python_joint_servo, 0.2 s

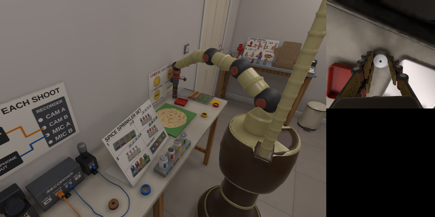R joints 24 62 15 44 0 59 -49, 765 -333 892, 0 0 -100, 41 -91 0, 31. Torso joints 305. Base. Camera 51 953 1695, 46 -70 -55, -83 -56 1
arm.servo_j([0.427, 1.079, 0.259, 0.774, 0.003, 1.024, -0.853])
arm.gripper.move(0.031)
torso.move(0.305)
base.move(0.000, 0.000, 0.000)

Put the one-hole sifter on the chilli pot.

arm.servo_j([0.425, 1.028, 0.262, 0.805, 0.003, 1.040, -0.851])
arm.gripper.move(0.000)
